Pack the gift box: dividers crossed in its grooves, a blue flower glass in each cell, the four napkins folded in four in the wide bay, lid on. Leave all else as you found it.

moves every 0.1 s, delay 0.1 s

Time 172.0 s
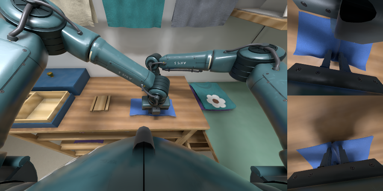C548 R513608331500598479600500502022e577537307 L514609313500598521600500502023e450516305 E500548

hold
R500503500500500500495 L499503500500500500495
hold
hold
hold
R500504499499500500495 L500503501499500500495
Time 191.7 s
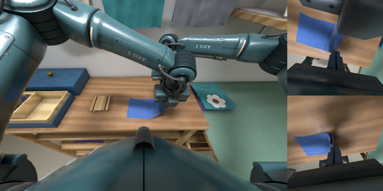C548 R525589327500598479600500502001e590529302 L525589308500598520600500501002e454510302 E500548

R499494500 L499494500
R498489500 L498489500
R496485500 L497485500
R496485500 L496484500
R496483500 L495483500
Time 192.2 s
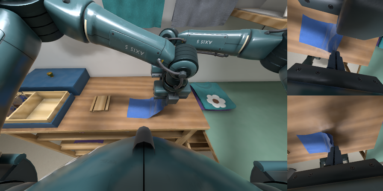C548 R524584327500598479600500502001e589527302 L524584308500598520600500501002e453508302 E500548

R495481500 L495482500
R495480500 L495480500
R495480500 L495480500501500500500
R495479500 L496479500
R496478500 L496478500e494488493
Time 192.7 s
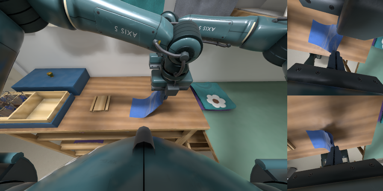C548 R521574327500598479600500502001e587522302 L521574308500598521600500501002e448504300 E500548

R497478500 L497477500
R498478500 L499477499
R499477500 L500477500
R500476500 L500476500
R500476500 L500476500
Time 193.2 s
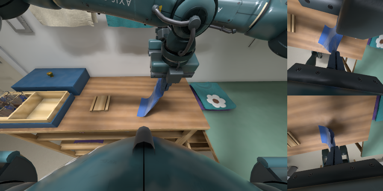C548 R520561327500598479600500502001e585517301 L520561308500598521600500501002e446498297 E500548

R500477500e496486496 L500477500
R501477500 L500478500
R502478500 L502478500
R503479501e498486494 L504479500
R505480501e498481491 L505480500
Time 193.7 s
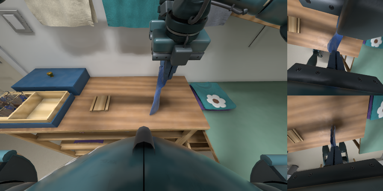C548 R521549327500598479600500502001e583510299 L521549308500598521600500502002e445494294 E500548

R506480500e499480490 L505480500
R506481500e499482490 L506481500
R506483500501500499500 L506483500
R506485501 L505485500
R505486501500500500500 L505485500
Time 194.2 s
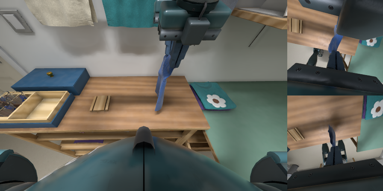C548 R524539327501598480600500502001e582501295 L524539308500598521600500502002e449491291 E500548

R504487500e499491495 L505488500
R502492500e499492495 L503493500
hold
hold
L500500500
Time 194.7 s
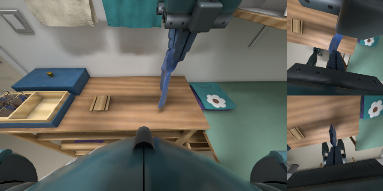C548 R525535327501598479600500502001e582498293 L525535308500598521600500501002e451490290 E500548

hold
hold
hold
hold
hold
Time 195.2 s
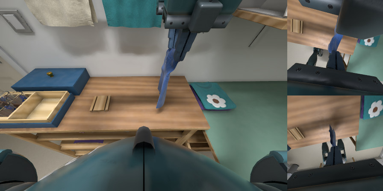C548 R525535327501598479600500502001e582498293 L525535308500598521600500502002e451490290 E500548

hold
hold
hold
hold
hold
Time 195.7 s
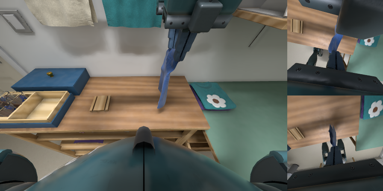C548 R525535327501598479600500502001e582498293 L525535308500598521600500502002e451490290 E500548

hold
hold
hold
hold
hold
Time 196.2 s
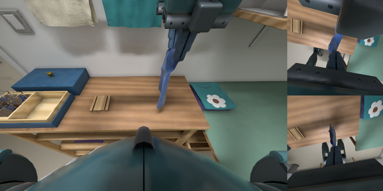C548 R525535327501598479600500502001e582498293 L525535308500598521600500502002e451490290 E500548

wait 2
B500502500
B500505500
B500508500
B500510500
B499513500
B499516500
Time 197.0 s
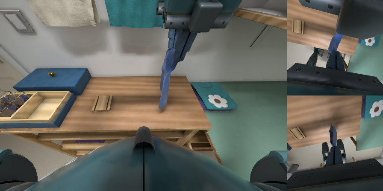C548 R525535327501598479600500502001e582498293 L525535308499598521600500502002e451490290 E500548

B499518500
B500520500
B500523501
B499525501
B499527500
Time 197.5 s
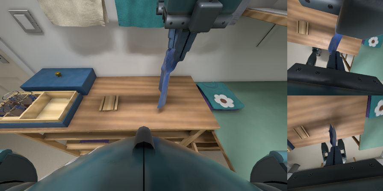C548 R525535327500598479600500502001e581498293 L525535308499598521600500502002e451490290 E500548

B499529500
B499531500
R500500500 B499533500
B499534500
B499536501
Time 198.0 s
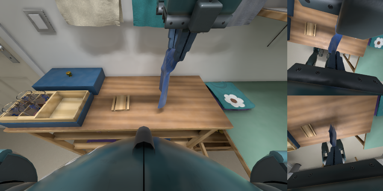C548 R525535327501598479600500502001e582498293 L525535308499598521600500502002e451490290 E500548

B499537501
B499538500
B499539500
B499539501
B499540501
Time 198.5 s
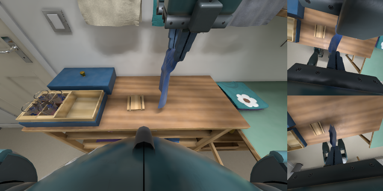C548 R525535327501598479600500502001e582498293 L525535308500598521600500502002e451490290 E500548

B499540500
B499541500
B499541500
B499541501
B499540501
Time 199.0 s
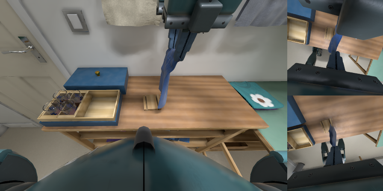C548 R525535327501598479600500502001e582498293 L525535308500598521600500502002e451490290 E500548

B499539500
B499538500
B499537500
B499536501
B499535501
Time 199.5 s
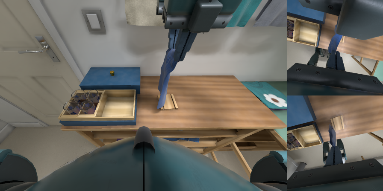C548 R525535327501598479600500502001e582498293 L525535308500598521600500502002e451490290 E500548

B499534500
B499532500
B499531500
B499529501
B499527500
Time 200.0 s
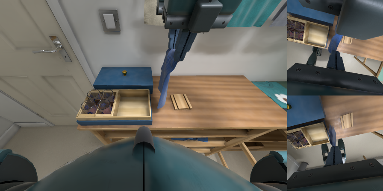C548 R525535327501598479600500502001e582498293 L525535308500598521600500502002e451490290 E500548

B499524500
B499522500
B500519500
B500517500
B500515500
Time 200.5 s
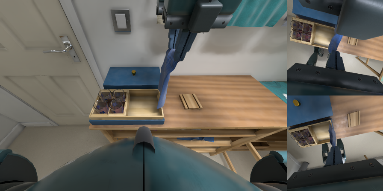C548 R525534327501598480600500502001e582498293 L525535308500598521600500502002e451490290 E500548

B499513501
B499510501
B500507500
hold
B500501500
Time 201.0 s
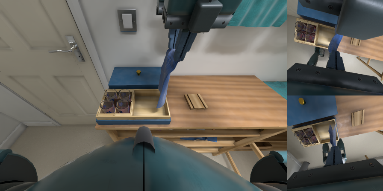C548 R525534327501598480600500502001e582498293 L525535308500598521600500501002e451490290 E500548

hold
hold
hold
hold
hold
